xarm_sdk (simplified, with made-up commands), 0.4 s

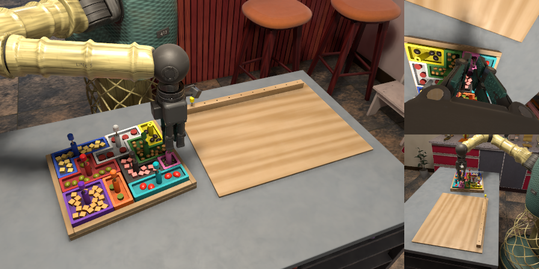R 637 -356 117, 0 -1 -100, 90 -43 1, 14. Base. Camera 1127 -778 748, -49 53 -69, 73 69 2
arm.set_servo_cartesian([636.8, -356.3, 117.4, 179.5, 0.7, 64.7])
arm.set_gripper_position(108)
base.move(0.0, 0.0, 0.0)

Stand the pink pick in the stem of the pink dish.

arm.set_servo_cartesian([637.1, -356.4, 114.5, 179.5, 0.7, 64.7])
arm.set_gripper_position(47)
base.move(0.1, 0.0, 0.0)
